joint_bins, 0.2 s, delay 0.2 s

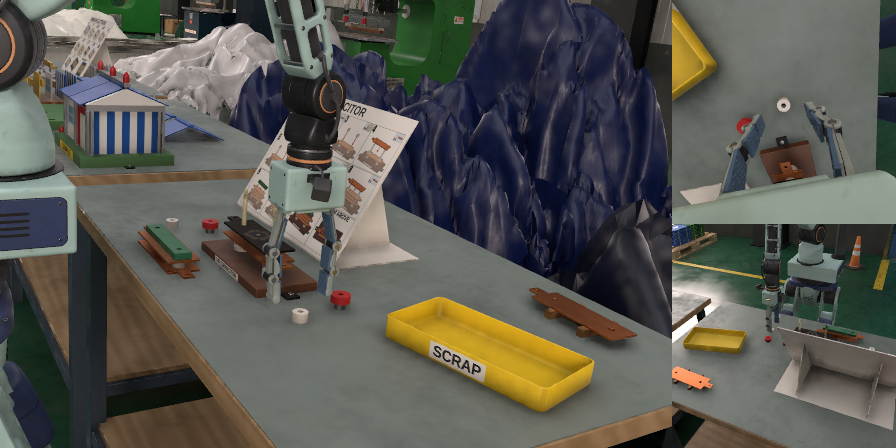R joints 19 37 15 123 -25 22 -74, 428 -46 52, 1 0 -100, -100 1 -1, 72. Torso joints 403. Base. Camera -79 -934 457, 51 81 -29, 86 -51 9

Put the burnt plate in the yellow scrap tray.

110 123 132 123 133 137 144 133 128 128 128 128
